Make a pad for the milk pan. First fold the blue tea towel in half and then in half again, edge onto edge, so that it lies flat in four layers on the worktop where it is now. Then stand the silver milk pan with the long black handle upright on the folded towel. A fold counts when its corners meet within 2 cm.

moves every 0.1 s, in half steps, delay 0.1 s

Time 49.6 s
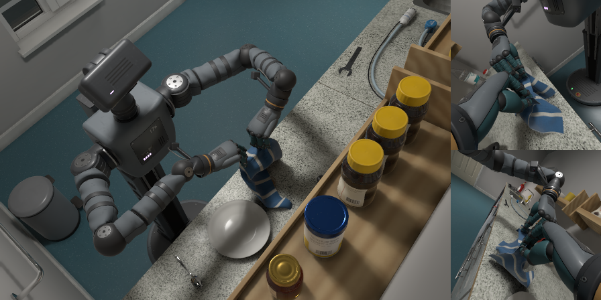C555 R469758418534591524574458553000t517541623i521555626m505554626r487547622l472549609e392721341 L487757432496600495570506571000t515460625i522449626m505448626r487453621l472451610e483734503

R495484496498500501500e496474505 L495486496
R496496501e500490503 L496496501
hold
hold
hold
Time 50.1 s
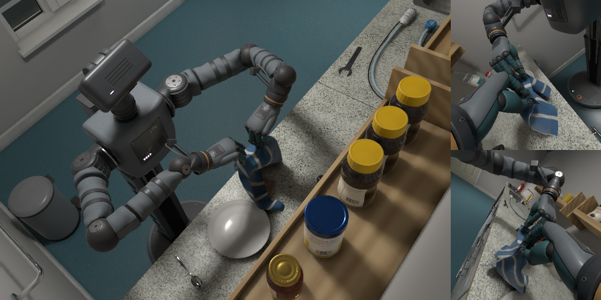C555 R469754416533591524574459553000t517541623i521555626m505554626r487547622l472549609e390716342 L486753431495600495571507570000t515460625i522449626m505448626r487453621l472451610e484732502

hold
R496502498 L496500498
hold
hold
L497500500
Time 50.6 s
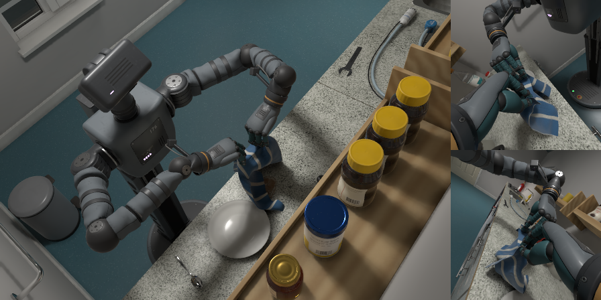C555 R469754416533591524574459553000t517541623i521555626m505554626r487547622l472549609e390717342 L486753430495600495571507571000t515460625i522449626m505448626r487453621l472451610e484732502

hold
hold
hold
hold
hold
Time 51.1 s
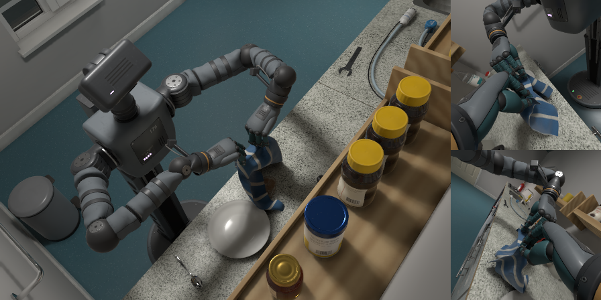C555 R469754416533591524574459553000t517541623i521555626m505554626r487547622l472549609e390717342 L486753430495600495570507571000t515460625i522449626m505448626r487453621l472451610e484732502

hold
hold
hold
hold
hold
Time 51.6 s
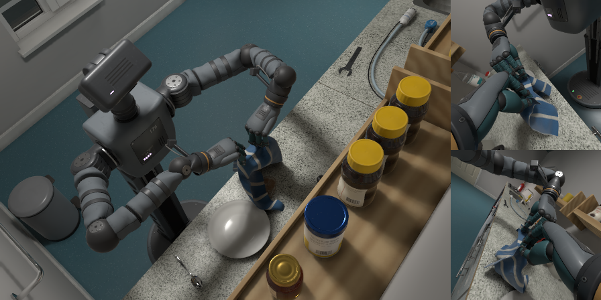C555 R469754416533591524574459553000t517541623i521555626m505554626r487547622l472549609e390717342 L486753430495600495571507571000t515460625i522449626m505448626r487453621l472451610e484732502

hold
hold
hold
hold
hold
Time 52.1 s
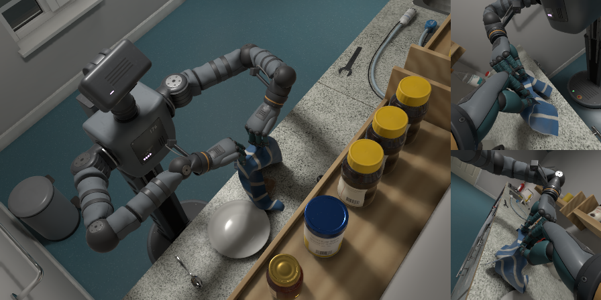C555 R469754416533591524574459553000t517541623i521555626m505554626r487547622l472549609e390717342 L486753430495600495571507571000t515460625i522449626m505448626r487453621l472451610e484732502

hold
hold
R506512491494502509500 L507512490490500507500
R514524482487502520500 L516528481482500516500
R522530486484502522500 L522536483480500520500
R526534495484502522500 L528538491480500520500
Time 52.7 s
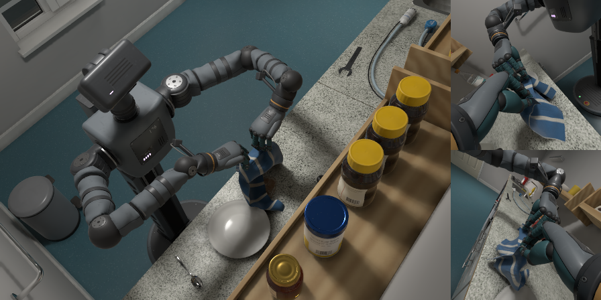C555 R471758413525595518578470555000t517541623i521555626m505554626r487547622l472549609e393715343 L488757427487598486570519569000t515460625i522449626m505448626r487453621l472451610e484734502

R531536512490504513500 L534540512487500512500
R534538529498504501500 L537538530
R535538541 L535536541502500499500
R535536544502502496500 L535536544503498498500
R533538545504502495500 L535536544504498495500
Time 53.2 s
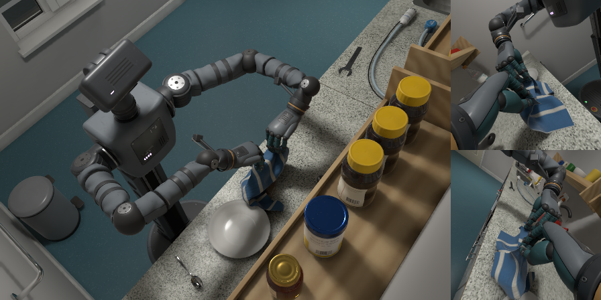C555 R481768420518598512581479554000t517541623i521555626m505554626r487547622l472549609e406716352 L499768433479596479568530568000t515460625i522449626m505448626r487453621l472451610e483738502

R532538546504502492500 L532538543505498494500
R531540545504502492500 L531538545508496494500
R531540545505502494500 L532538543508496494500
R531540545505502494500 L532538543505496494500
R531540545504502492500e531568535 L531538542505498494500
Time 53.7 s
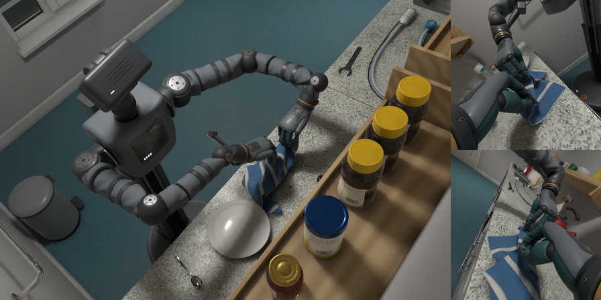C555 R492780432523596515581473552000t517541623i521555626m505554626r487547622l472549609e417725361 L509779445484597483567523571000t515460625i522449626m505448626r487453621l472451610e482740504

R531538545504500492500e526584538 L532538543507498492500
R531538542505500494500e519582543 L530538540508498494500e506504485
R526534535505502494500e513570540 L526532535506496495500
R519526528e510544537 L519524528
R509514516502502496500 L506514515
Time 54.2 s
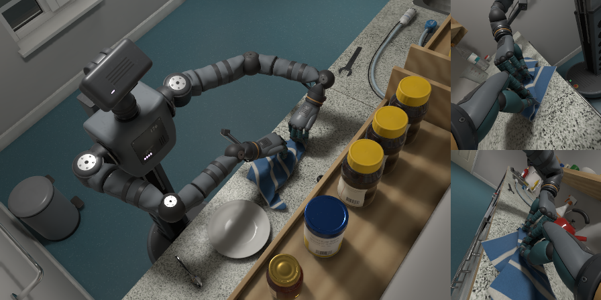C555 R501790443527594518580467550000t517541623i521555626m505554626r487547622l472549609e423744371 L519789457489599488566516574000t515460625i522449626m505448626r487453621l472451610e483741502

R501502504 L501502504500500497500
hold
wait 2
L496498501
Rt502529485i498480491m500489494r500501500l500501500
Rt500514494i499490496m500497497r500507501l499506501
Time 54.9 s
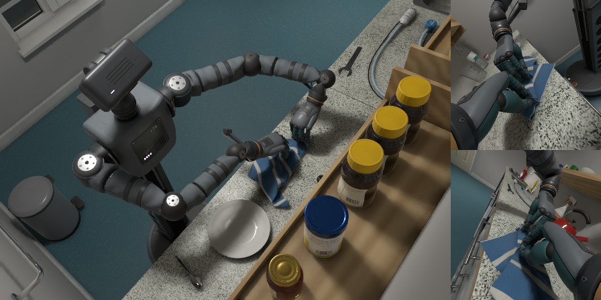C555 R502791444529594518580466550000t517541623i521555626m505554626r487547622l472549609e424747374 L520790458490599488566515574000t515460625i522449626m505448626r487453621l472451610e483742502

Rt498497500i499503499m500505499r500510500l500511501
Rt497490501i498507500m500508499r500513500l500513500
Rt497488502i499508500m500507500r500510500l502507499
Rl501506499
Rt500497501i500502500
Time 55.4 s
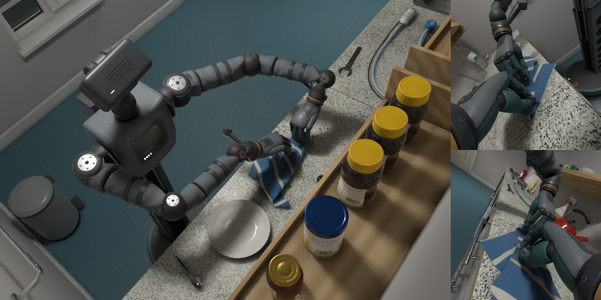C555 R502791444529594518580466550012t515534624i521561625m504561625r487560622l472562609e424747374 L520790458490599488566515574000t515460625i522449626m505449625r487453621l472451610e483742502

hold
R490490497i500499500m500499500
R482474489
R471464481500502500500t500498500i500502500m500502500r500503500l500503500
R463464477500508503500
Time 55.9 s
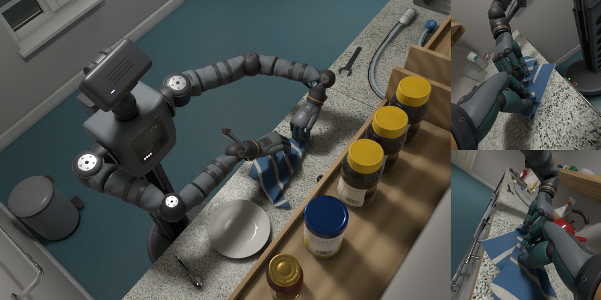C555 R501789443529594518580466550017t515531625i521563625m504562626r487562622l473565609e423746372 L520790458490599488566515574000t515460625i522449626m505449625r487453621l472451610e483742502

R465472479499516508500t500496500i500504500m500505500r500505500l500504500
R472484483498524511500t500496500i500504500l500504500
R479492488497530512500m500503500r500503500
R479494488497532512500t500496500i500504500m500504500r500504500l500504500
R477494489497530512500
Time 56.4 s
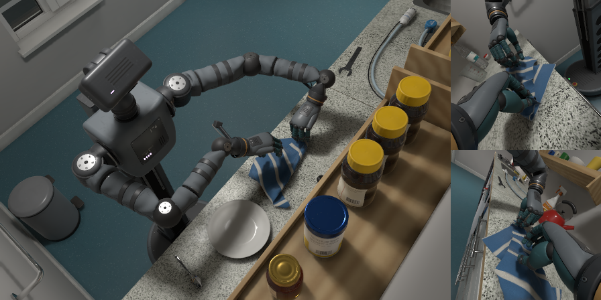C555 R493782438525596512590473535026t515526625i521568625m504567626r487568622l472570609e421742367 L520790458490599488566515574000t515460625i522449626m505449625r487453621l472451610e483742502

R476496488498530514500t500495500i500505500m500505500r500505500l500505500
R476498488498530514500t500497500i500503500m500503500r500503500l500503500
R478498487497530512500t500496500i500503500m500503500r500503500l500504500
R478498487497530512500i500502500
R478498487497530512500
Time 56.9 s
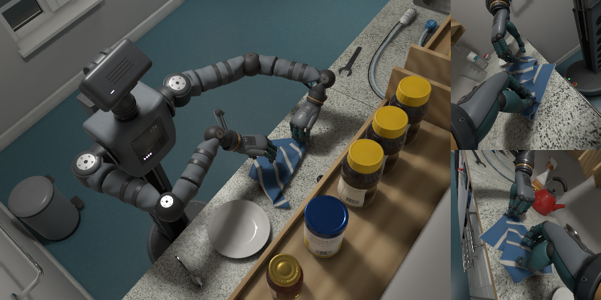C555 R487782434515599504599485507037t515521625i521573625m504573626r487574622l472576609e423740370 L520790458490599488566515574000t515460625i522449626m505449625r487453621l472451610e483742502

R476498488498528511500
R479500488498526511500
R482500489498522511500
R486498491499518508500
R490498493499512506500
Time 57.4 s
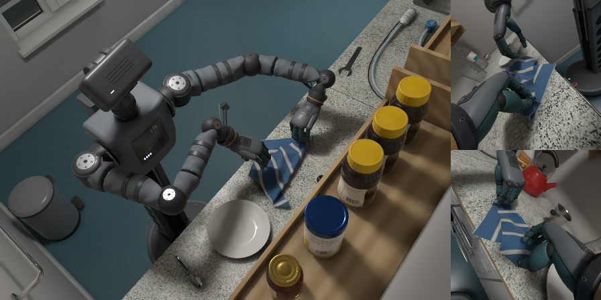C555 R482782431504600500598496481040t515519625i521574625m504574626r487574622l472577609e425737374 L520790458490599488566515574000t515460625i522449626m505449625r487453621l472451610e483742502

hold
hold
R496498501499500498500
hold
hold
